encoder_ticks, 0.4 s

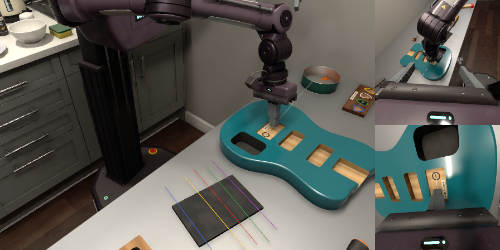R joints 102 1 -117 67 -72 6 84, 590 -23 61, 21 -14 -97, -93 28 -24, 0. L joints 74 69 -46 115 -67 28 -120, 483 146 318, 25 -76 -60, -97 -14 -22, 110. Torso joints 720. Camera 746 -728 622, -41 64 -64, 84 54 -1
3206,2054,717,2815,1232,2120,3008,0,2895,2836,1524,3353,1284,2368,685,110,720

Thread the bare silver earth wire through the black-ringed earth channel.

3205,2090,717,2854,1238,2103,3011,0,2894,2836,1524,3353,1284,2369,685,110,720
